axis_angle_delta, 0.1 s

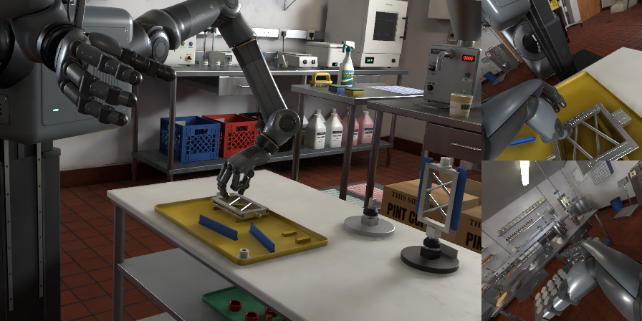R 511 -281 447, 91 32 -27, 32 -95 -4, 96, tips 17 -13 122, 29 106 123, 6 107 125, -18 107 121. L 189 460 76, -20 8 -98, 39 92 0, 34, tips 17 -22 123, 26 -72 125, 6 -72 124, -13 -40 67. Base. Camera 940 -792 528, -49 84 -25, 85 52 7

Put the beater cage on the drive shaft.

right position: 0.0 0.0 0.0
left position: -1.3 0.7 -2.4; gripper: 3.4; thumb: 0.0 0.0 0.0; index: 0.0 0.0 0.0; middle: 0.0 0.0 0.0; ring: 0.0 0.0 0.0
base: 0.0 0.0 0.0
